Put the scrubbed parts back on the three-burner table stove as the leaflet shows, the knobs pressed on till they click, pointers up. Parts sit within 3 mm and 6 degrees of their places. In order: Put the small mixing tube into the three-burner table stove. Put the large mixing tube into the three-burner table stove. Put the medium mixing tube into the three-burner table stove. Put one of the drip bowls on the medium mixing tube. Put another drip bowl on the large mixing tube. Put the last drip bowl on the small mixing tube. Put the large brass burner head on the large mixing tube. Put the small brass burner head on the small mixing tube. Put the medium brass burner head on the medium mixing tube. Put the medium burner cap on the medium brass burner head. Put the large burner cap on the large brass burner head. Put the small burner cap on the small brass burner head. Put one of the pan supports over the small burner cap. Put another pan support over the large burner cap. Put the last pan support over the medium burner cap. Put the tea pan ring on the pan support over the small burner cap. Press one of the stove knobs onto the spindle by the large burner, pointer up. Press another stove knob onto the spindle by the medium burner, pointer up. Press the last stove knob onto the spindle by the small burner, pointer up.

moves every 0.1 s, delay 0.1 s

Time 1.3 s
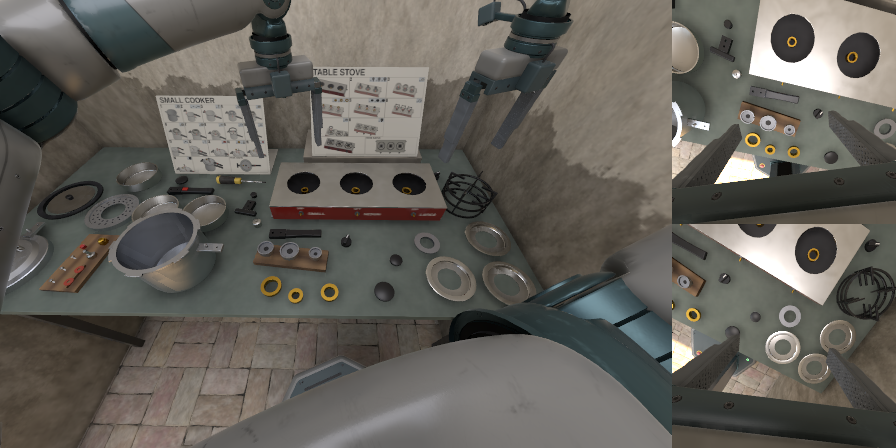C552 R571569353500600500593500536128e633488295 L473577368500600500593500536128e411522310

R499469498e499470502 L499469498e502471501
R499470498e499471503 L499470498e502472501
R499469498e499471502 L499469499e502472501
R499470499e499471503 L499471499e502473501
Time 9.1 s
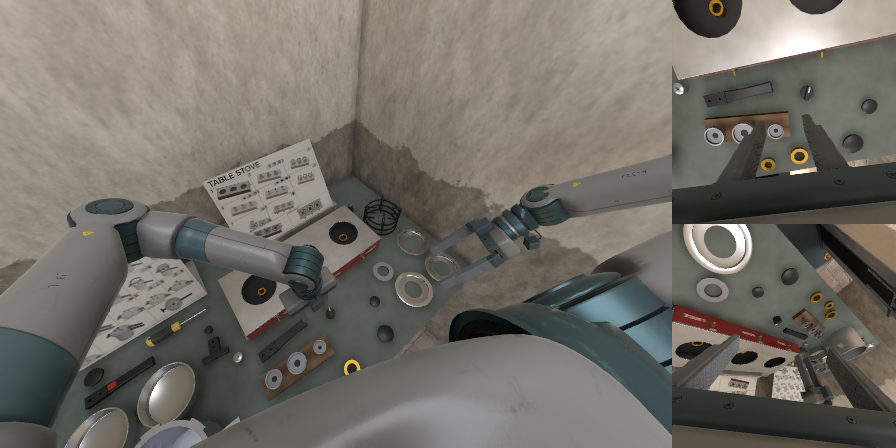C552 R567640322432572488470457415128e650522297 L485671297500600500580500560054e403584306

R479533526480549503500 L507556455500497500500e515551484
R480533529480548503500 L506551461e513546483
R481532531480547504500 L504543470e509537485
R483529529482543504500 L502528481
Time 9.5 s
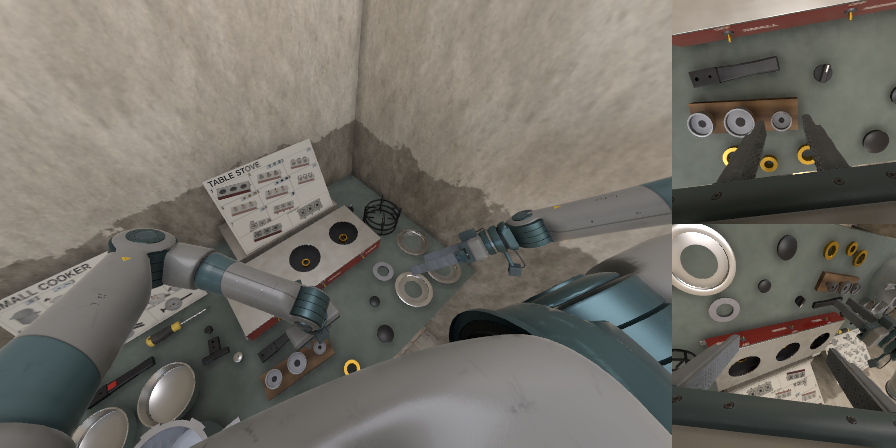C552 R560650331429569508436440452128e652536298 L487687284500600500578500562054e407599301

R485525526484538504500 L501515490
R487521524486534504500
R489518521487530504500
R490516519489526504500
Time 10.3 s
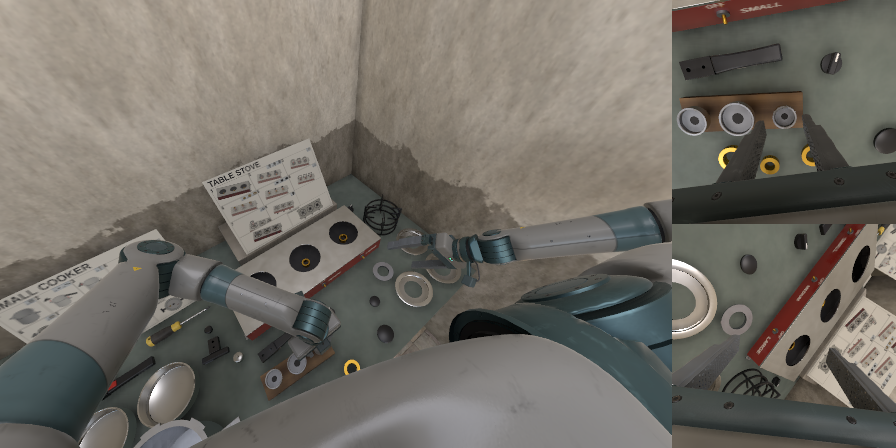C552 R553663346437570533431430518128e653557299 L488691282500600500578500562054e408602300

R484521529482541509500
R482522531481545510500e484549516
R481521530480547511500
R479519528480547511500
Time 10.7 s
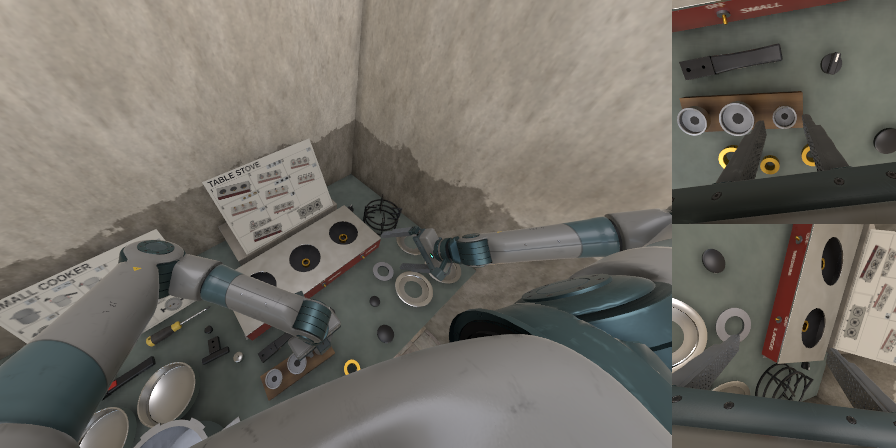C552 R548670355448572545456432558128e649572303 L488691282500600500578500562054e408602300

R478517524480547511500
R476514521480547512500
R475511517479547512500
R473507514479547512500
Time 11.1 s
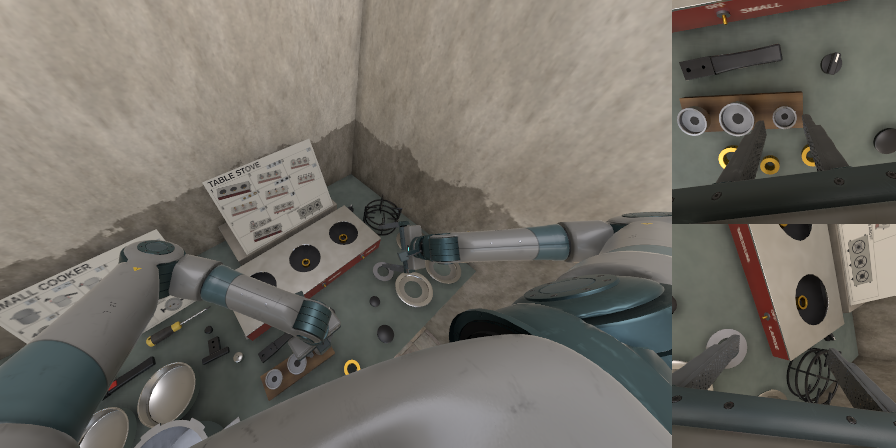C552 R541675363463578551501446584128e641588308 L488691282500600500578500562054e408602299

R471503509479547512500
R468498505479547512500e455548522
R466493499478547511500
R464488495478546511500
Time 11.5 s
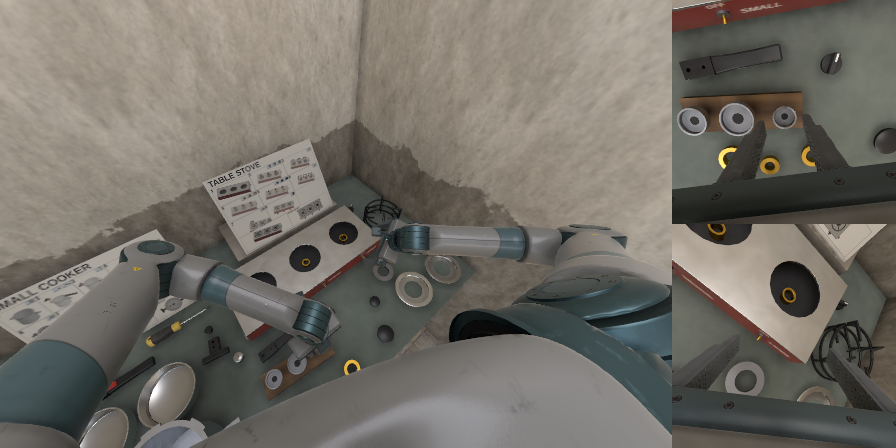C552 R532676366478586547550469581128e628604314 L488691282500600500578500562054e408602299

R464484490478544509500
R466480487479540508500
R470479485481534506500
R475479485484528505500
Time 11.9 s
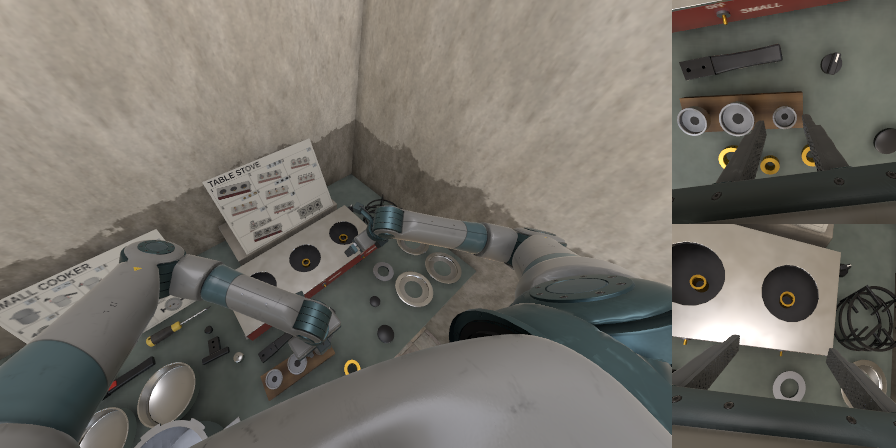C552 R521670362487593534583492554128e612615320 L488691282500600500578500562054e409602299

R481483487488521503500
R487487490492514502500
R492491493495509501500
hold
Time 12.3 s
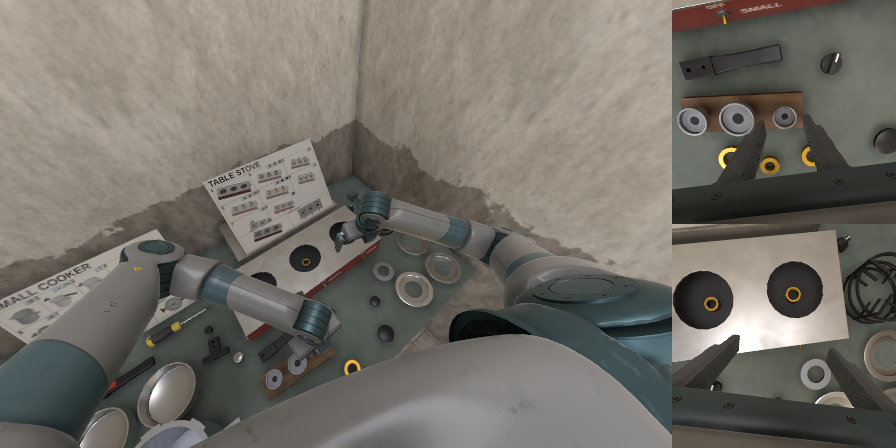C552 R517666359490596525593500538128e604618323 L488691282500600500578500562054e409602299

hold
hold
R499499499
hold
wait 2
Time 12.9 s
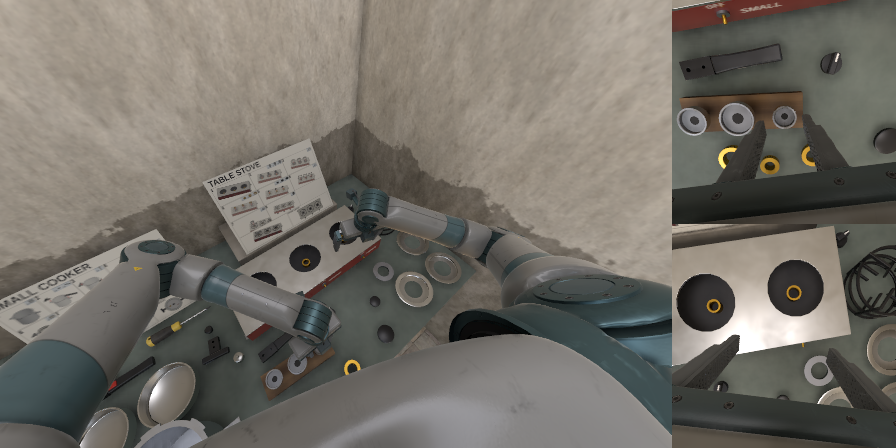C552 R516665359491597524593500536128e603619323 L488691282500600500578500562054e409602299

hold
R499498498 L499499498
hold
R498498498
hold
R499499498
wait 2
L500511499501499500500
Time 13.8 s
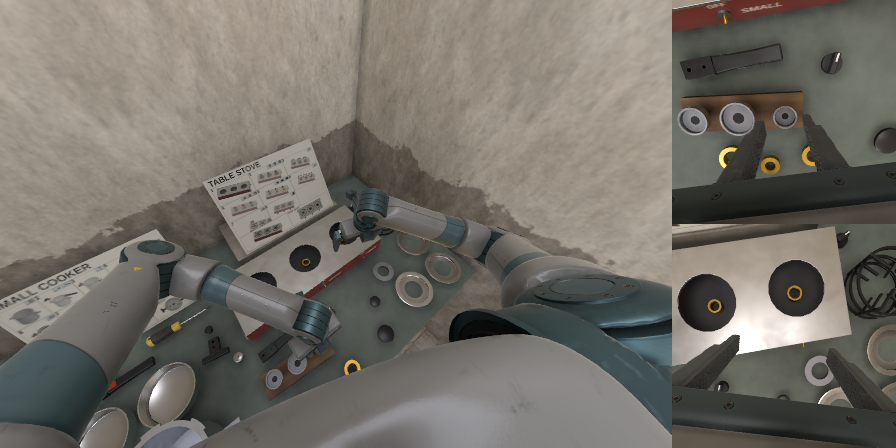C552 R516665359491597524593500536128e603619323 L488691282500600500578500562054e409602299

L500522500
L500529500
L499528500e499519487
L499520499e496519486
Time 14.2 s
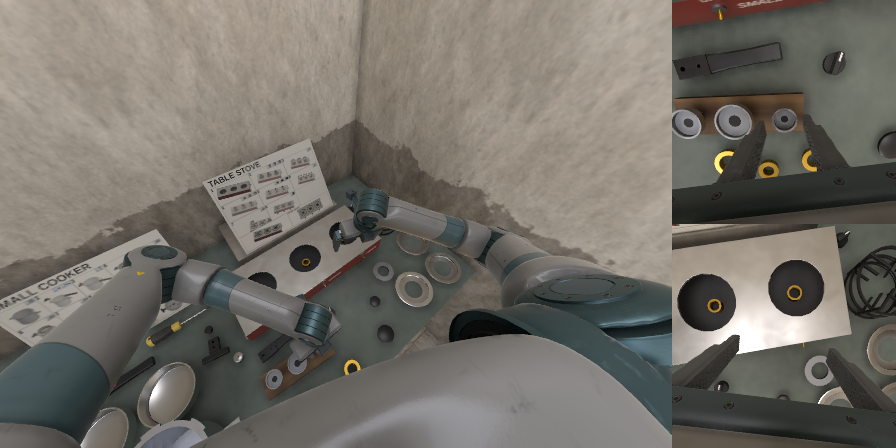C552 R516665359491597524593500536128e603619323 L488697282500600500578500563054e409606297

L499513498e495517486
Le495511490
L500502499500500500460
L500500499500500500460
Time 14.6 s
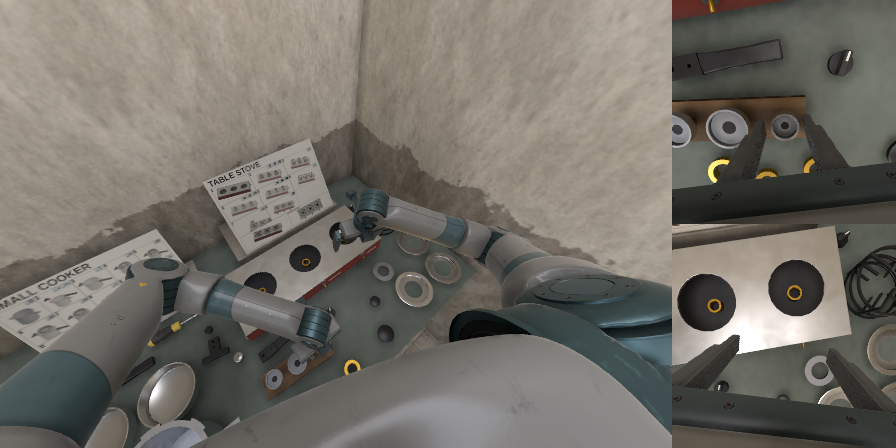C552 R516665359490597524593500536128e603619323 L488702282500600500578500563054e408611293

L500500499500500500460
L500500499500500500490
L500500499500500500490
L500500499500500499490
hold
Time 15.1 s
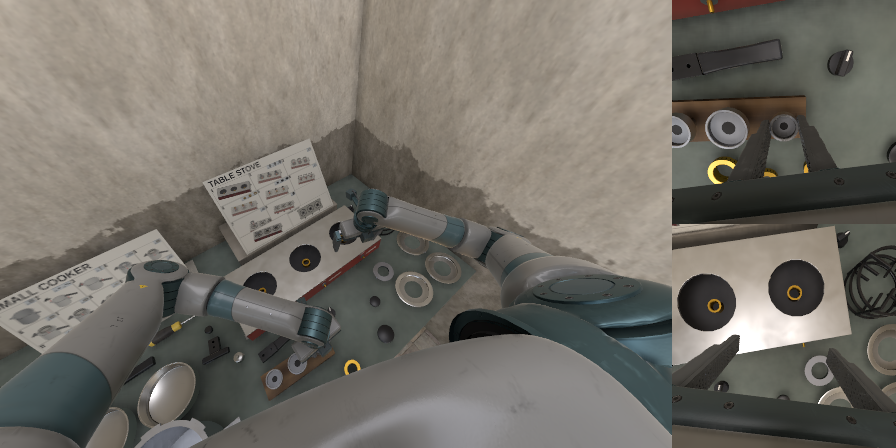C552 R516665359491597524593500536128e603619323 L488702282499600500578500563039e408611293

L500499499
L500496499
L499485499
L498471499
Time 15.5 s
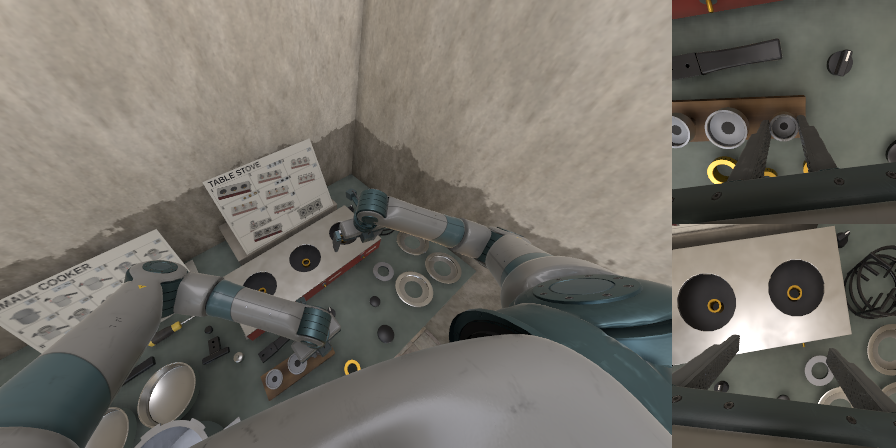C552 R516665359491597524593500536128e603619323 L488701282500600500578500563039e408610293

L493456504e490475513
L486447510e483464516
L473449520e472457513
R498499497500500500460 L463456528e462454507
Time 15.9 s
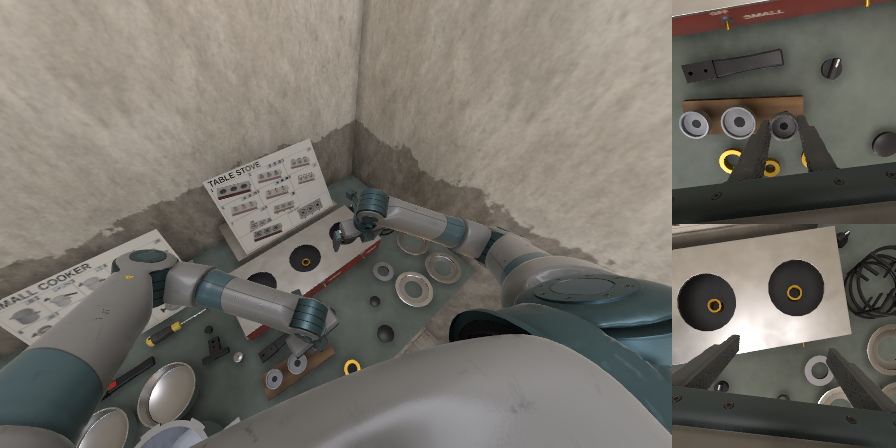C552 R516665359490597524593500536128e603619323 L485686285501600500578499563039e403601297

R492502485500498500460 L455465535e455454500
R484506471499496499460 L450471539e453455494
R475511453498489499483 L448477540e453457490
R469514441496483498500 L447482541e455461486
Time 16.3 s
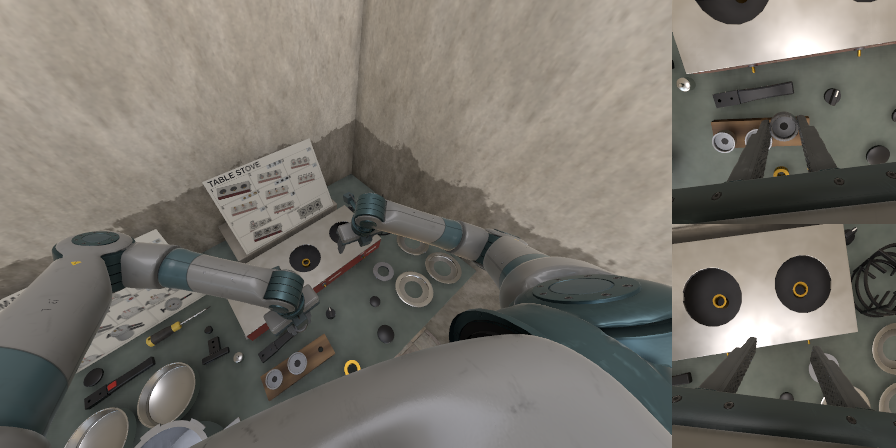C552 R512667352490597523592500540072e600621322 L470677296500600500578500563039e388588296

R465517434495477497500 L446487542e459465484
R464517430494473496500 L445491544
R463518429494471496500 L445494544
R463518429494471495500 L444497544501500501500
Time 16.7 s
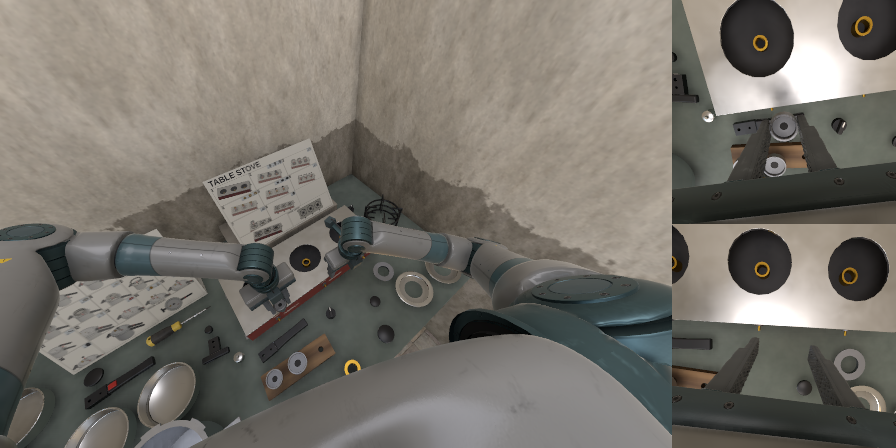C552 R503672334489598516580500559072e594626321 L456674308501600500578500563039e379579292

R464518429495471495500 L445500544e475480484
R464518429495471495500 L447502542
R465517429496471495500e449512503 L456508535
R465517429496470494500e444505510 L466512526
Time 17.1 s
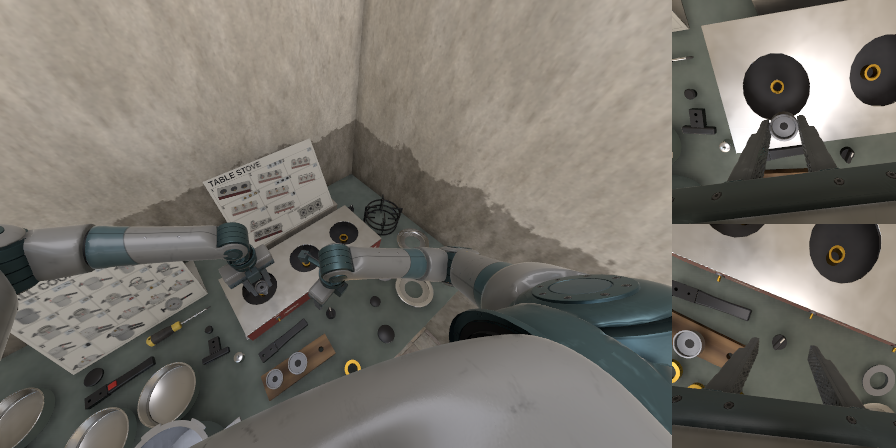C552 R491679310491599507555500584072e578634319 L437675323500600500578500563039e370573286

R466517430496470494500e437497517 L479511516
R466517431496471493500e431493517
R467518432497473494500e428494511
R468518433498476494500e431501497
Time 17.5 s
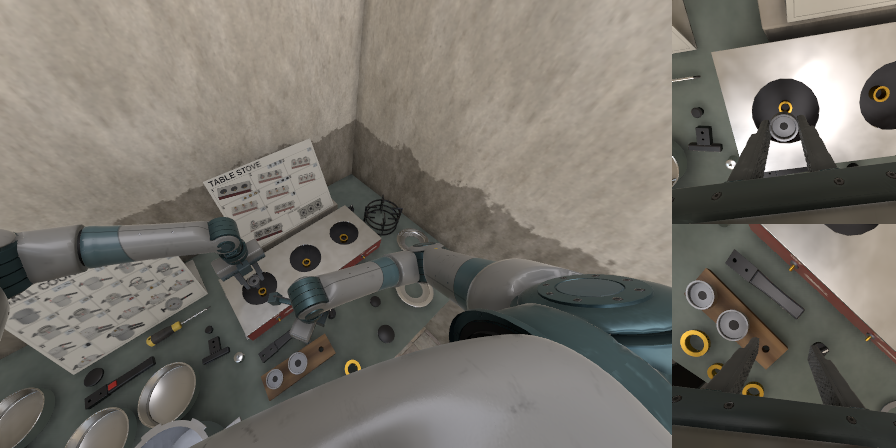C552 R480684288497600502526499597072e557634323 L432678327500600500578500563039e369573285

R473520442499483496500e444507486
R478520454499490498500 L501499499
R487515471
R493508484499498500500
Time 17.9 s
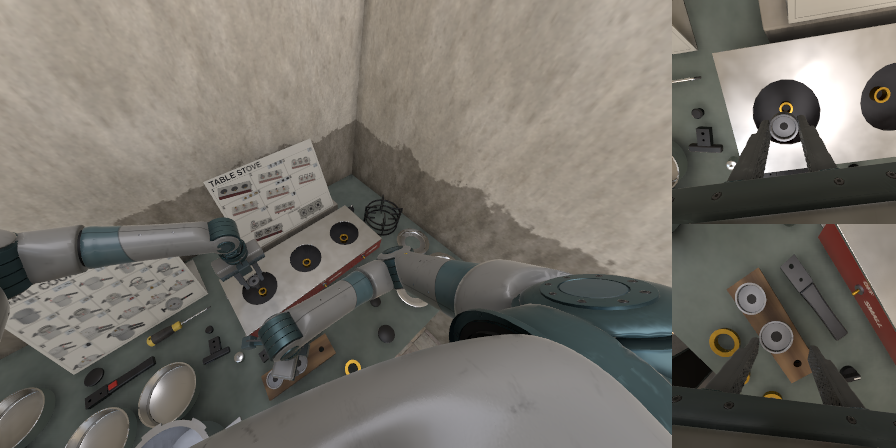C552 R473691273500600501511499599072e542636318 L432678328500600500578500563039e369573285

hold
hold
R501500499
hold
hold
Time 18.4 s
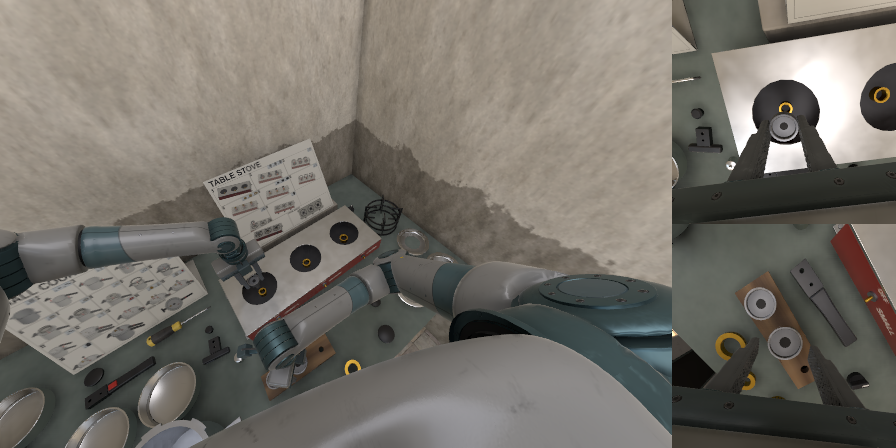C552 R472691271500600500511500599072e541637317 L432678328500600500578500563039e369573285

hold
R502499500 L502499499
R503499500 L503499500
hold
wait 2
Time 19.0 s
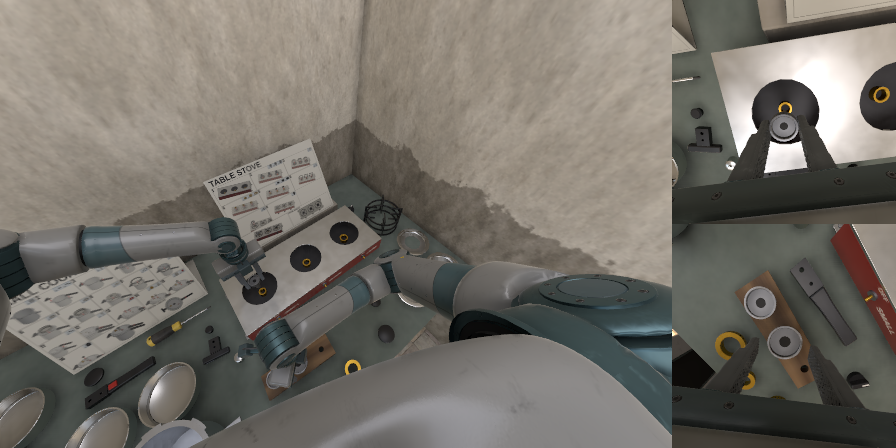C552 R472691271500600500511500599072e542637318 L433678328500600500578500563039e369573285

L501498499
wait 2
R501511500
R501522500 L501499499
R502529500
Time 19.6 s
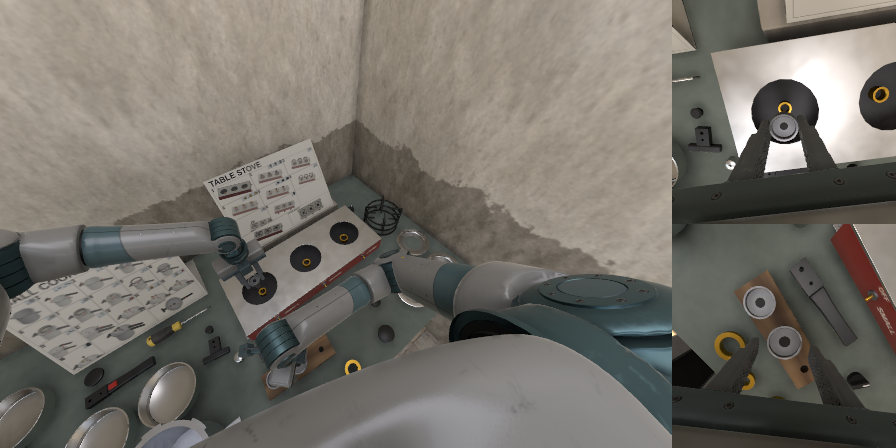C552 R472694271500600500511500599072e543637317 L433678328500600500578500563039e369573285

R502528499
R501520499
R501512500 L501501499
L501511499
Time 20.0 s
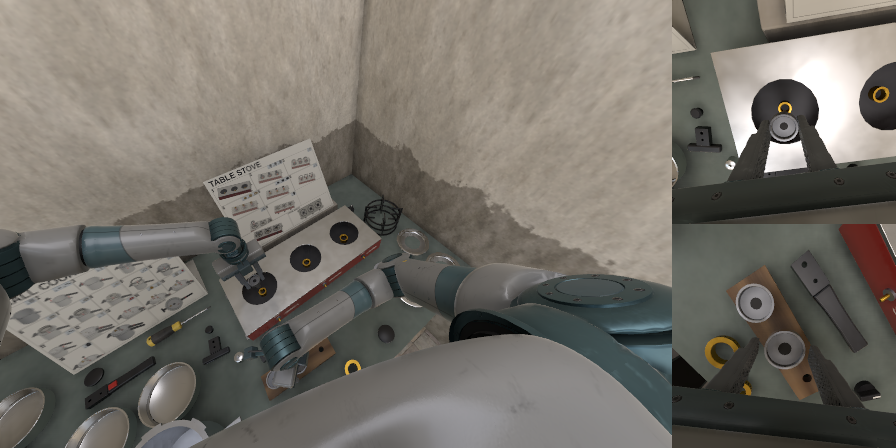C552 R472701271500600500511500599072e544638316 L433678328500600500578500563039e369573285

R501502500500500500460 L502523500500500499500
R501501499500500500460 L502531500
R501500499500500500460 L502532500
R501500499500500500490 L501527499
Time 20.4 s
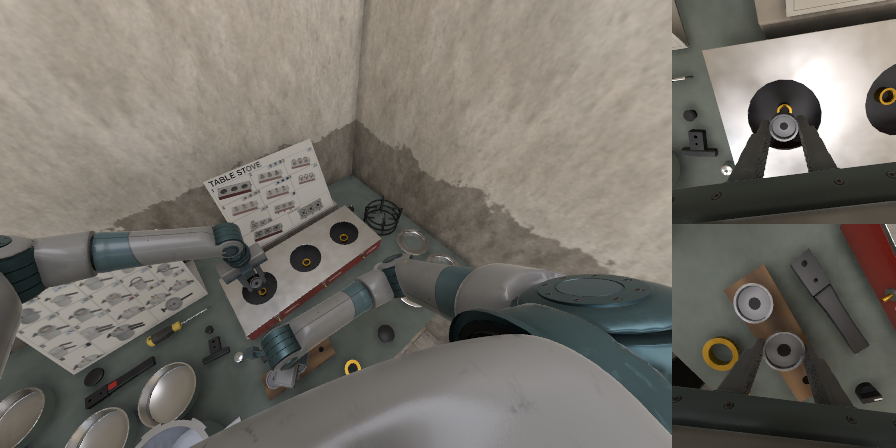C552 R472702272501600500511500599057e544639315 L433686328501600500578500563039e371579285

R501500499500500501490 L501522499
R501499499500500501490 L501518499e507509503
R501496499 L501515499e507509503
R500484499500500500500 L501510499
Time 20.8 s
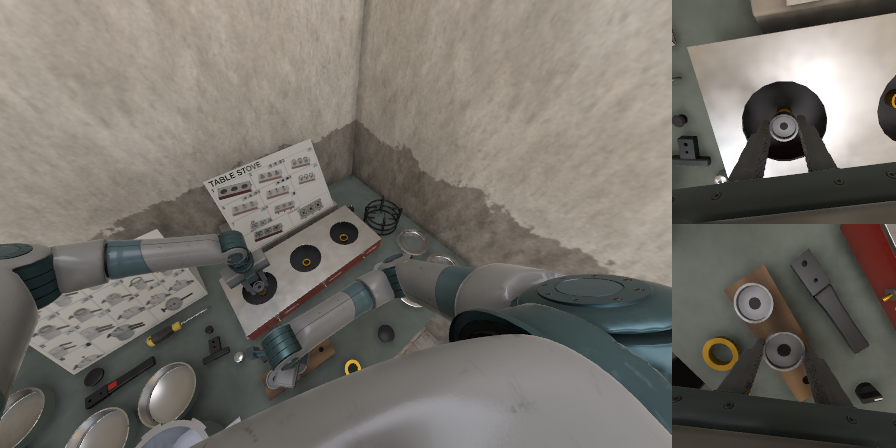C552 R473702271500600500511500599057e545639315 L433693328501600500578499563039e373583285

R501469500 L501505499500500500514
R502452505e489486517
R505443514500501500500e486471535
R510446530500502500500e492454553 L501500499
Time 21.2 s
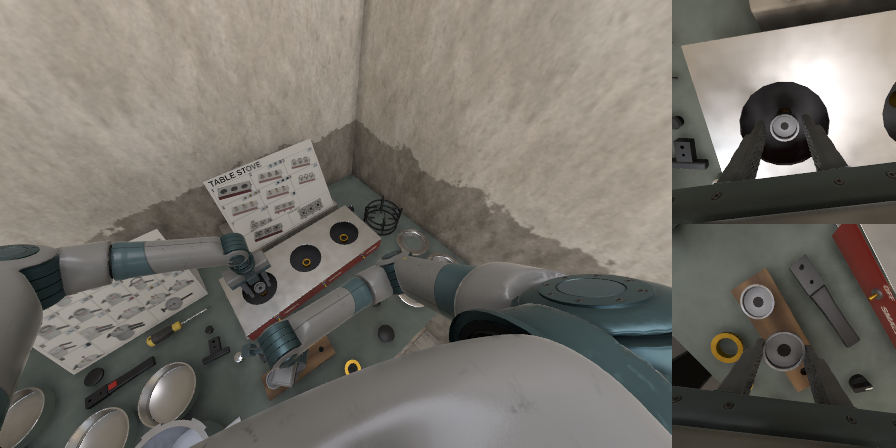C552 R473690273500600500511500599057e542635320 L433694328501600500578499563053e373584285

R516456546500503499500e508450557 L501499500
R521468558500504499500e526453551 L501495500
R523477565500505499500 L501488499
R524483568500505500500 L502476496
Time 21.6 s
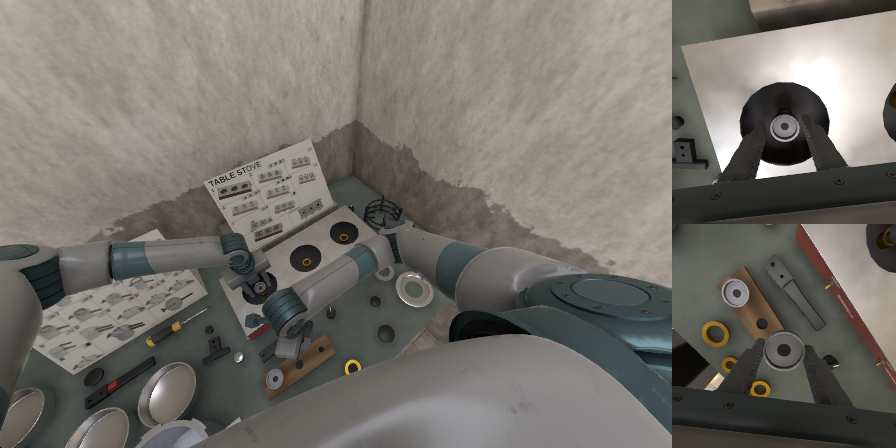C552 R478678289500600500515500599057e547621335 L433693328501600500578499563053e373583285

R524486569500505500500 L504466489500499500500
R524488570501505500500 L509467474500496500500e489485495
R523489570501505500500 L515474458500492500510e489492492
R523492570501505500500 L519485444499488501500e491504489
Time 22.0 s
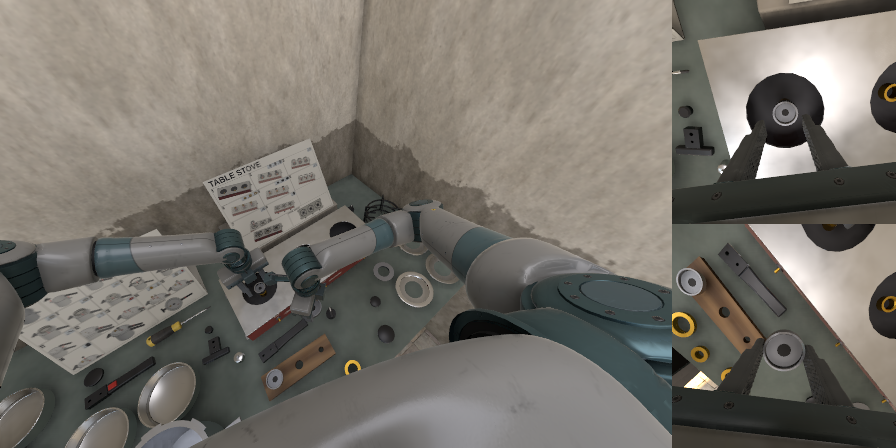C552 R484675308500600500519500598057e559613342 L434685323501600500576499564054e370579284

R523494570501505500500 L521492438500485500500e492512486
R524496571501505500500 L523497434500484500500e495520485
R524497571501505500500 L523499433500483500500e497525484
R524498571501505500500 L523501433499483500500e500529484
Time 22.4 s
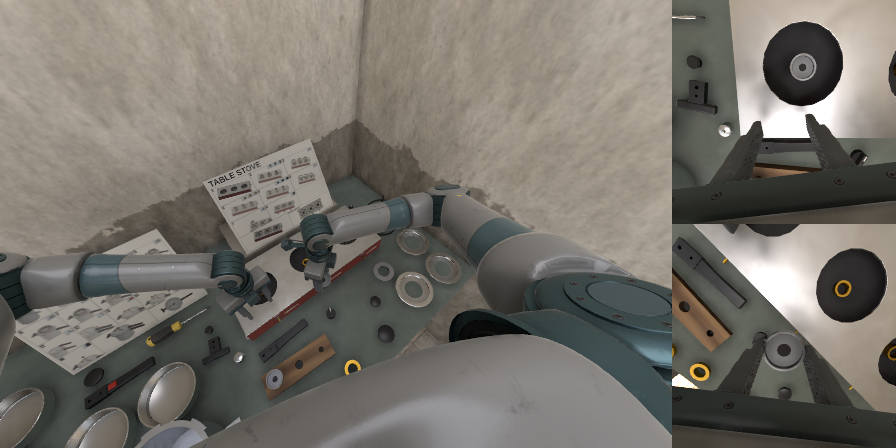C552 R491674333500600500525500597057e574602347 L442682302500600501564499577063e367583278

R524498571501506500500 L523502433499483500500e503533484
R524498571501506501500 L523505433499483500500e505537483
R523498571501505501500 L523508433500483500500
R524498570501505500500 L523512434500484500500e509557465
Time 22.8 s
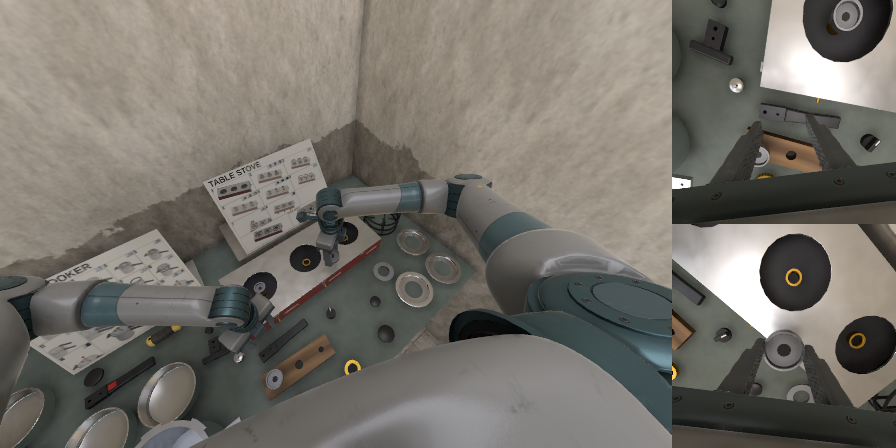C552 R497674352500600500530500595057e581597348 L448684284500600500551500586063e367591274

R524498571501505500500 L522515437500485500500e510567450
R523499570501504500500 L518517446500489500500e510563445
R522502567501504500500 L513518458e509551450
R519507557 L508514474e506532466
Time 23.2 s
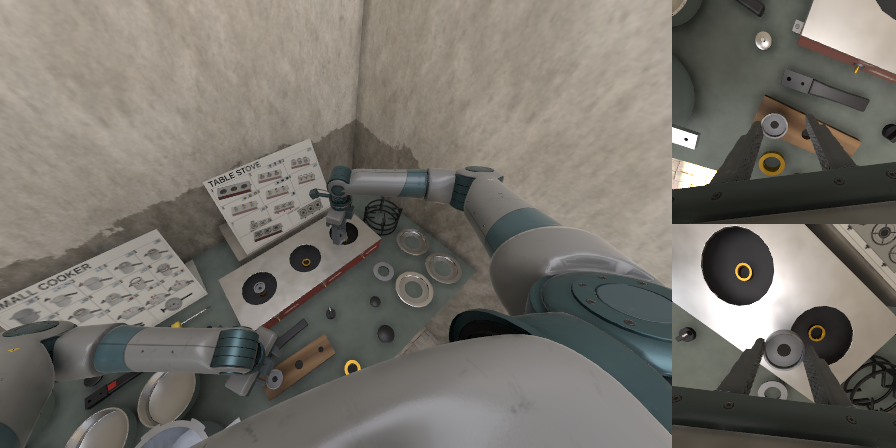C552 R505674377500600500535500594057e584592350 L455689265500600500537500593063e371614258

R515513544 L505508486500499500500
R510512527
hold
hold
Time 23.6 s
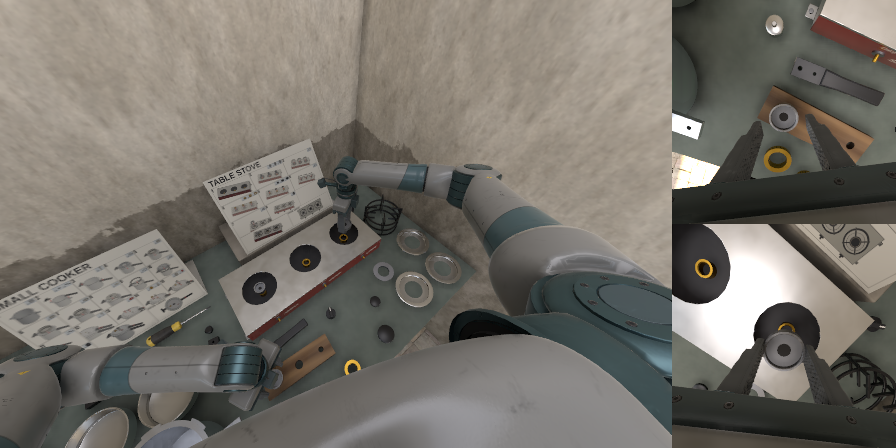C552 R509678388500600500536500593057e583592350 L456691261500600500536500593063e372619253

hold
hold
hold
hold
hold
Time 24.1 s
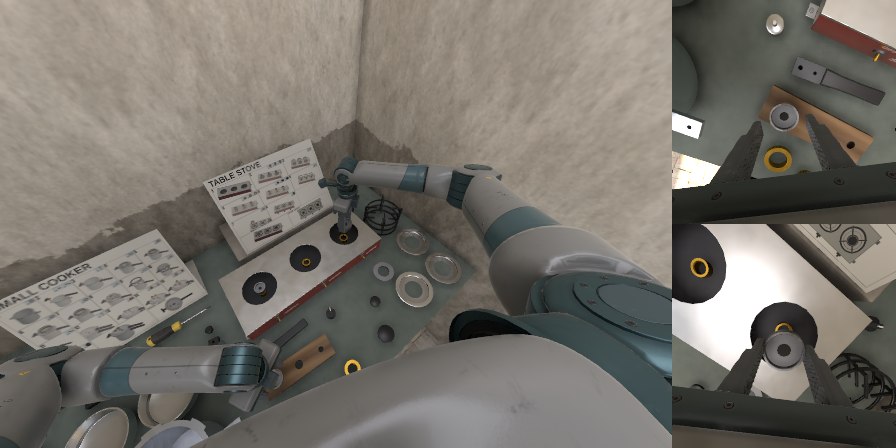C552 R509678389500600501536499593057e583592350 L456691261500600500536500593063e372619253

R499499499 L499500500
R498498499
L499500499
L499500499
hold
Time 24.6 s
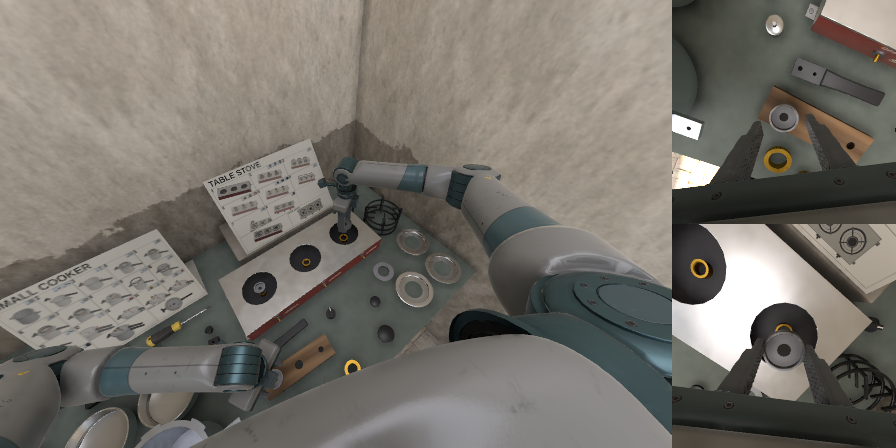C552 R509678389500600501536499593057e583592351 L456691262500600500536500593063e372619253

hold
R500511499499500500500 L500511499
R499523499 L500522498
R499532498 L500529498
R499532499 L500527499e502506494
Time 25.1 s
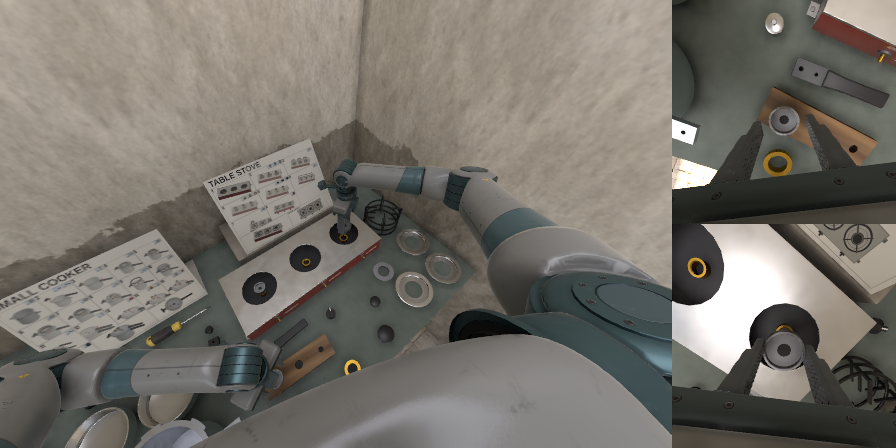C552 R508683389500600499536500593057e581595350 L456696261500600500536500593063e373620251

R500527499 L500520499e502503497
R500522499 L501512499
R500518499
R500515498
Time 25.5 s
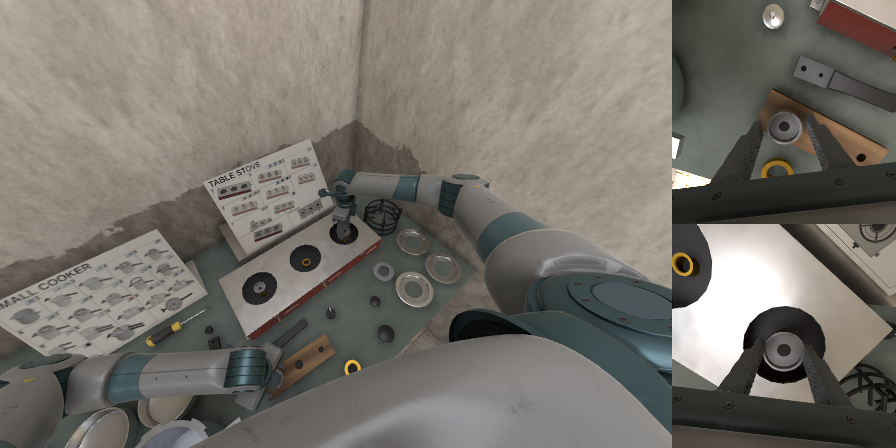C552 R508691389500600500536500593057e579599348 L456702261500600500536500593063e373621250

R500511498
hold
hold
L500500499500500500460
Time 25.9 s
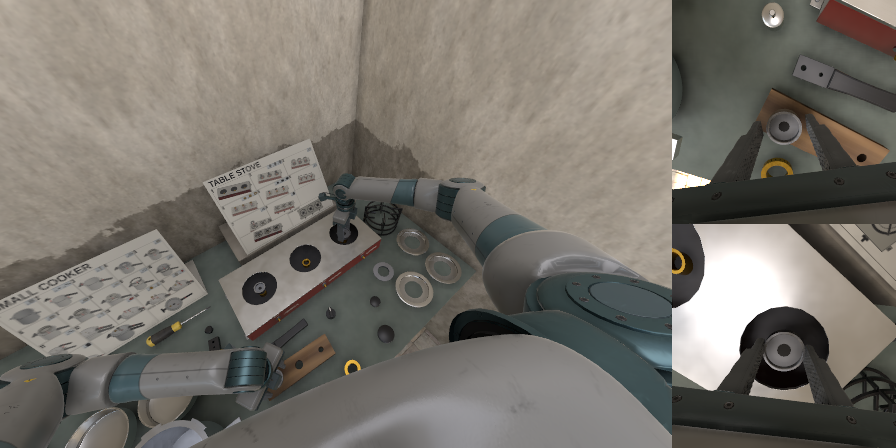C552 R508694389500600500536500593057e578600348 L456702261500600500536500593063e373621250

L500500499500500500460
L500500499500500500460
L500499499500500500490
R500500499500500500514 L500499499500500500490
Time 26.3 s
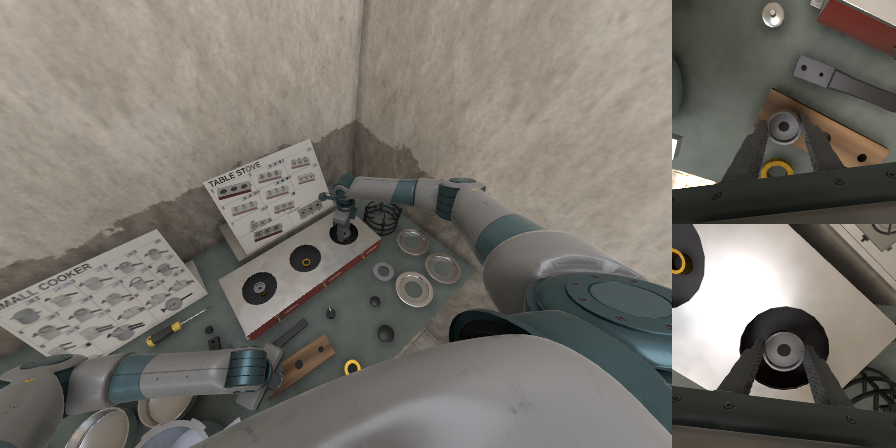C552 R508694389500600500536500593057e578600348 L456702261500600500536500593048e373621250

L500499499500500500490
hold
R500499499
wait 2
R500497499 L500496499
R500491499 L500484500
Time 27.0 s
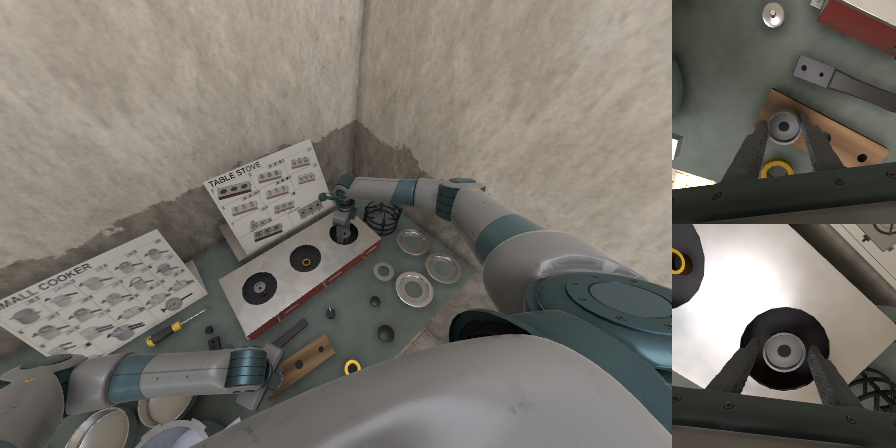C552 R508695389500600500536500593071e578600348 L456702261500600500536500593048e373621250

R502482499 L500470501
R510469499 L501456509e496485519
R522459500500501500500 L503447519e499480530
R540460500500504501500 L506450535e503477540
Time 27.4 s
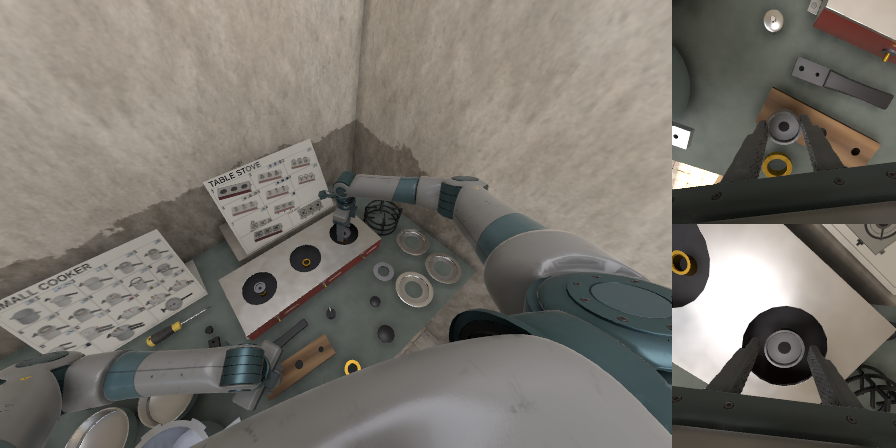C552 R510689389500600500536500593071e582597349 L456693263500600500536500593048e373618254

R556467500500508500508e550476493 L508458549e507476544
R567477500499511500500 L510467559e511475545
R573484501499513500500 L511473565e512476543
R575490500499514500500 L511478567501500500500e514476541
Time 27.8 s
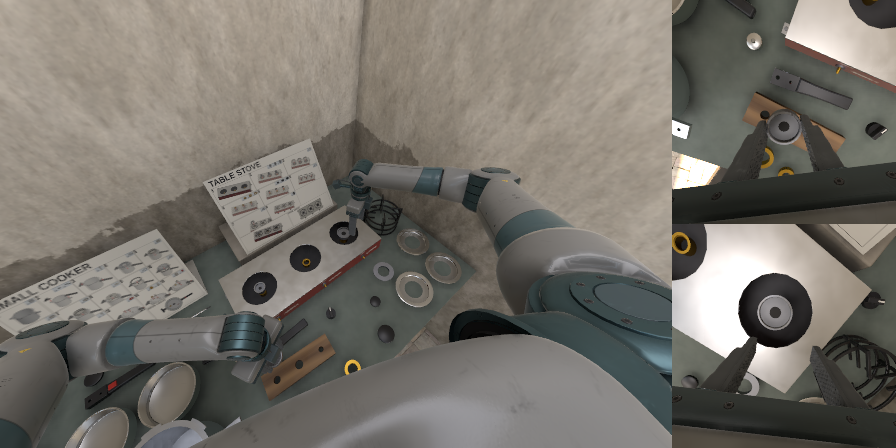C552 R526679390500600500544500590079e599589346 L458680278500600499536501593048e375611268

R575494500500514500500 L511481568e515477539
R575495500500514500500 L510485569e517478536
R575497500500514500500 L510489570e519481534
R576500500500514500500 L511493571e522483532
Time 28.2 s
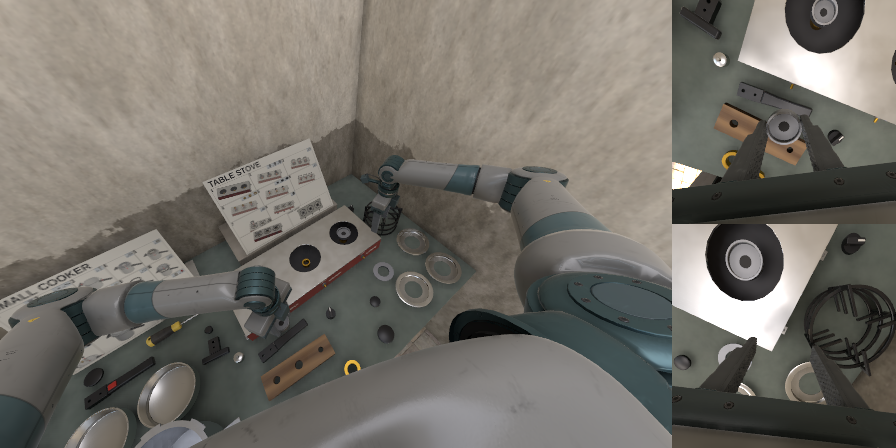C552 R549677390500600500557500582079e615584338 L461675299500600500536501593048e380604279

R575504500500514500500 L511496571e524485531
R571515500500514500500 L510497571
R565527500500514499500 L510498571
R554543499500513499500 L510498571
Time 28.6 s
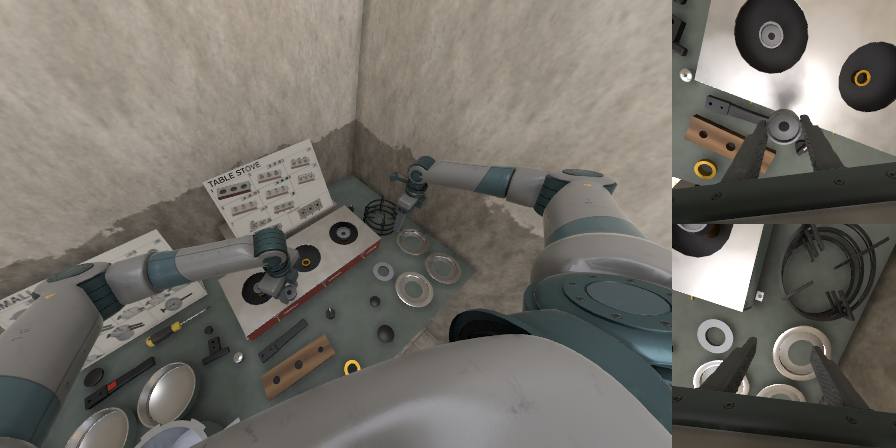C552 R572680391499600500569501573079e625581330 L464674322500600499536501593048e388600289

R542553499500512499500 L510498571
R528555499 L510500570e538488529
R516548499501505500500 L510502568e540488527
R507532498 L508508556
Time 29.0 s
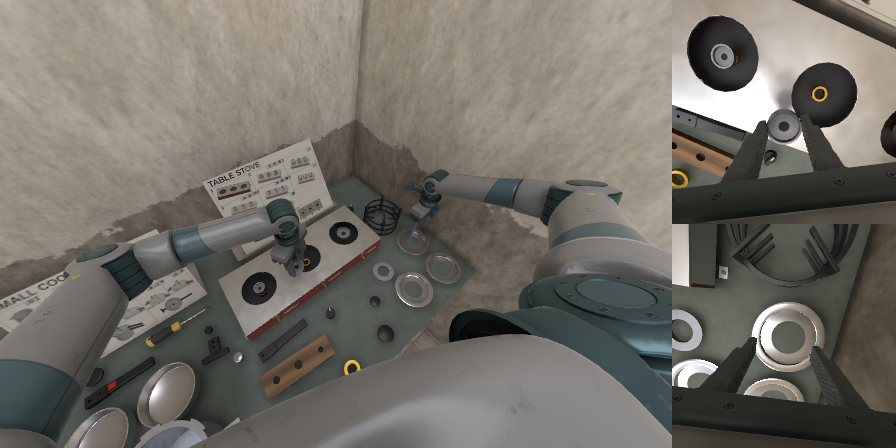C552 R585696391500600499577501564079e624588328 L467674344500600499536501593048e399596298

R503516498 L506512543
L503511525
hold
hold
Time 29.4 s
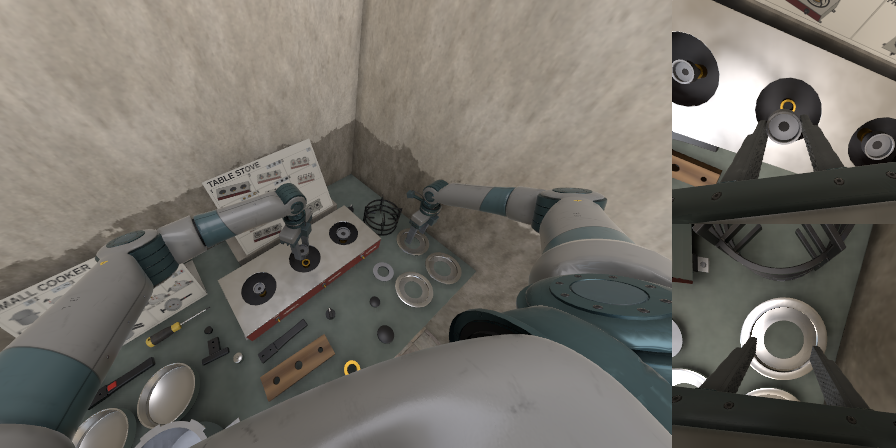C552 R586702391500600500578501563079e623590328 L469677357500600500536500593048e406596301

hold
hold
hold
R499509499 L500512499
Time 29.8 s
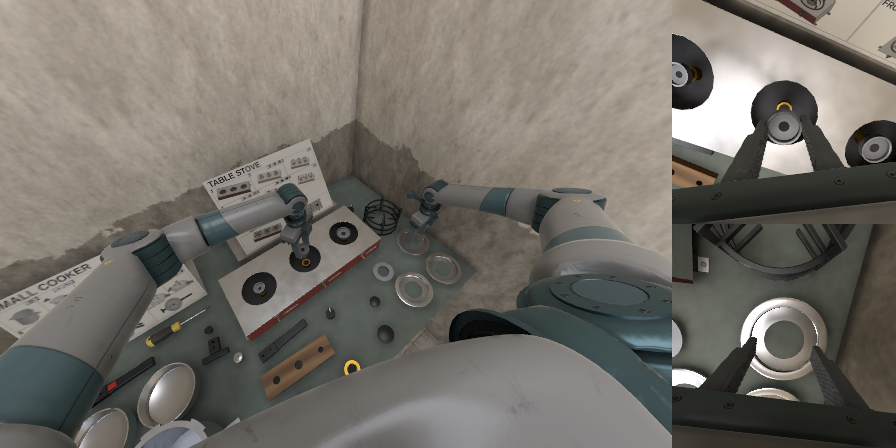C552 R586702391500600500578500563079e623590328 L469678358500600500536500593048e407596301

R499518499 L501523499
R499524499500500499500 L501532499
R500523499 L500532499
R500517499 L499528499
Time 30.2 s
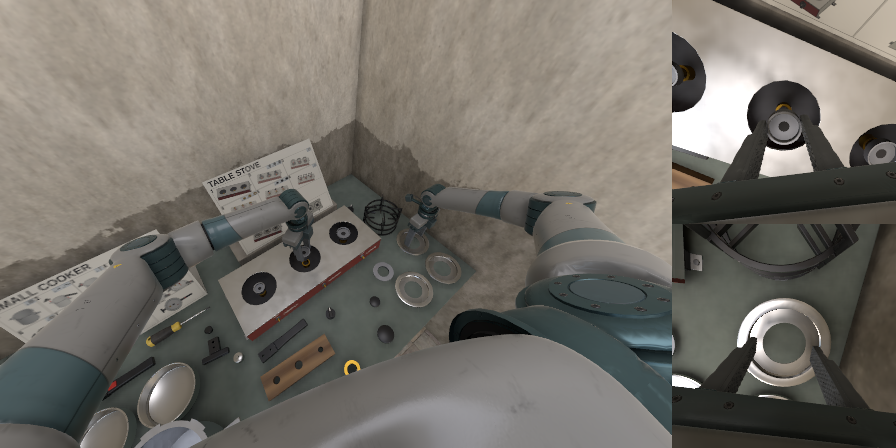C552 R586709391500600500578500563079e620594328 L470686358500600500536500593048e410601300

R500511499 L499522498
L500518498
R500502498500500500516 L500515498
R500499498 L500511499
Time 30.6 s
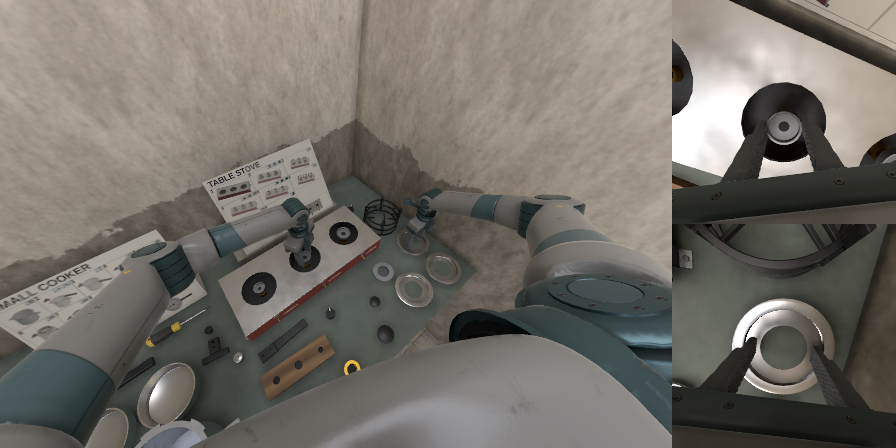C552 R586712391500600500578500563090e619596329 L470693358500600500536500593048e412604299

L499506499500500500514
R499498498
hold
hold
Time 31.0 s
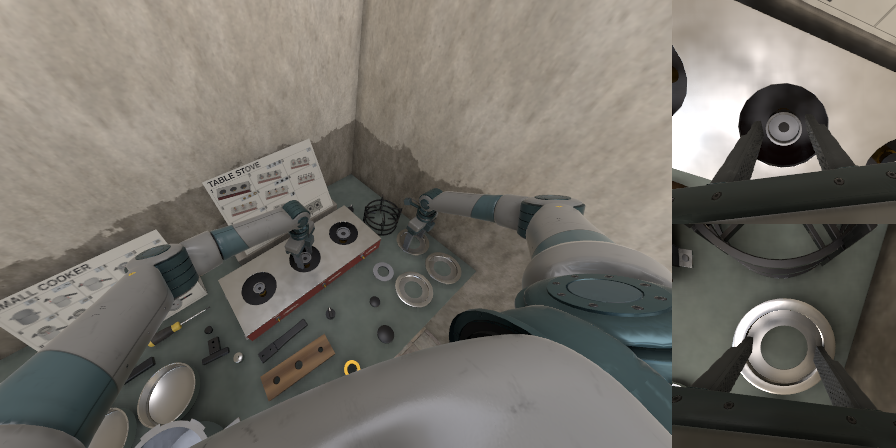C552 R586712391500600500578500563090e619596328 L470695358500600500536500593062e412605299

hold
R500497499
R500494499 L500498498
R499481499 L500493498e500494504
R499466499 L499485497
R496447498e518471500 L494471492
